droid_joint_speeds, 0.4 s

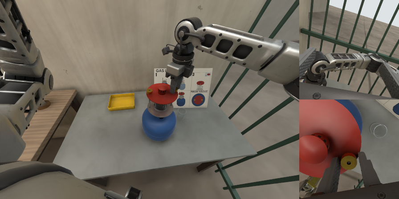R joints 94 7 -84 74 -88 97 2, 477 16 338, 0 0 -100, 90 -43 0, 32. L joints 72 46 -13 134 -91 67 30, 341 89 662, 51 -86 -7, -85 -52 5, 110. Torso joints 455. Base. Head 17 45. Camera 118 23 610, 68 20 -71, 29 -96 0

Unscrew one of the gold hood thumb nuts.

[0.02, 0.00, -0.02, 0.00, 0.02, -0.02, 2.24, 0.71, 0.00, 0.00, 0.00, 0.00, 0.00, 0.00, 0.00, 0.00, 0.000, 0.000, 0.000, 0.000, 0.00, 0.00]
